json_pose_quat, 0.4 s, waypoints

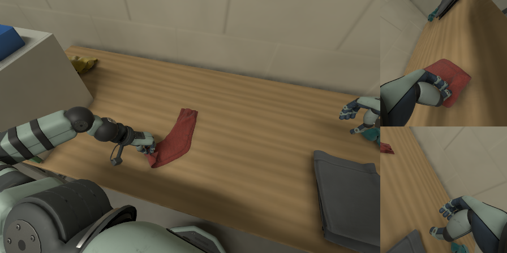R 575 -235 253, -1 -1 -100, 90 43 -1, 36, tips 13 15 104, 18 63 106, 3 63 105, -11 64 102. L 334 316 42, -5 4 -100, -77 64 6, 0, tips 16 -38 102, 19 -49 106, 7 -45 105, -11 -40 102. Base. Head 26 54. Camera 118 33 651, 52 25 -82, 43 -90 0
{"right": {"position": [0.575, -0.235, 0.253], "rotation": [0.001, -0.532, -0.847, 0.004], "gripper": 0.036, "thumb": [0.013, 0.015, 0.104], "index": [0.018, 0.063, 0.106], "middle": [0.003, 0.063, 0.105], "ring": [-0.011, 0.064, 0.102]}, "left": {"position": [0.334, 0.316, 0.042], "rotation": [0.013, 0.423, -0.905, -0.030], "gripper": 0.000, "thumb": [0.016, -0.038, 0.102], "index": [0.019, -0.049, 0.106], "middle": [0.007, -0.045, 0.105], "ring": [-0.011, -0.040, 0.102]}, "base": [0.000, 0.000, 0.000], "head": [0.450, 0.951]}

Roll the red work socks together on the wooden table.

{"right": {"rotation": [0.003, -0.532, -0.847, 0.005], "index": [0.018, 0.063, 0.105], "ring": [-0.010, 0.064, 0.102]}, "left": {"position": [0.337, 0.313, 0.045], "rotation": [0.066, 0.421, -0.893, -0.142], "thumb": [0.018, -0.066, 0.084], "index": [0.016, -0.026, 0.094], "middle": [0.005, -0.034, 0.099], "ring": [-0.011, -0.041, 0.102]}, "head": [0.449, 0.950]}
